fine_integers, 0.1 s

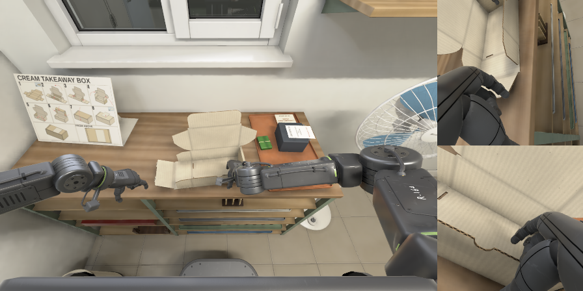R 435 -36 825, 0 20 -98, 100 0 0, 47, tips 13 -2 104, 13 80 104, 5 36 60, -8 33 55, -18 33 50. L 352 282 867, -11 14 -99, -61 77 17, 48, tips 13 2 104, 12 -81 104, 5 -37 63, -8 -34 55, -18 -33 50. Base. Head 0 52. Camera 127 1 1404, 62 0 -78, 0 -100 0
43529,-3646,82503,-21088,-21180,-2199,4724,1252,-160,10406,1254,8033,10448,474,3614,5993,-839,3346,5451,-1817,3274,4977,35198,28154,86677,10052,-29068,-2518,4813,1264,184,10364,1237,-8082,10434,507,-3695,6296,-834,-3367,5524,-1797,-3277,4987,0,0,0,-12,8992

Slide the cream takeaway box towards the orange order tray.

43590,-3671,82244,-21078,-21158,-2171,4803,1304,-239,10384,1246,8059,10443,493,3655,6653,-845,3347,5442,-1795,3273,4984,35256,28159,86655,10048,-29061,-2514,4809,1277,202,10361,1323,-8100,10422,508,-3701,6296,-833,-3444,5535,-1778,-3278,4987,-5,20,0,-18,8986
